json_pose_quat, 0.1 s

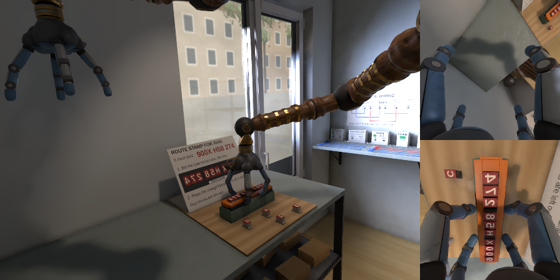R 648 -240 83, 0 0 -100, 71 -71 0, 92, tips 0 -56 179, 55 1 179, 1 55 179, -56 0 179. L 763 340 534, 0 0 -100, 0 -100 0, 195, tips 0 110 179, 110 0 179, 0 -110 179, -110 0 179. Base. Camera 43 412 483, 78 -60 -18, -62 -78 -8
{"right": {"position": [0.648, -0.240, 0.083], "rotation": [0.002, -0.924, -0.382, 0.001], "gripper": 0.092, "thumb": [0.000, -0.056, 0.179], "index": [0.055, 0.001, 0.179], "middle": [0.001, 0.055, 0.179], "ring": [-0.056, 0.000, 0.179]}, "left": {"position": [0.763, 0.340, 0.534], "rotation": [0.001, -1.000, 0.000, 0.001], "gripper": 0.195, "thumb": [0.000, 0.110, 0.179], "index": [0.110, 0.000, 0.179], "middle": [0.000, -0.110, 0.179], "ring": [-0.110, 0.000, 0.179]}, "base": [0.000, 0.000, 0.000]}

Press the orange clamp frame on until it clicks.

{"right": {"gripper": 0.096, "thumb": [0.000, -0.058, 0.179], "index": [0.057, 0.000, 0.179], "middle": [0.000, 0.058, 0.179], "ring": [-0.057, 0.000, 0.179]}}
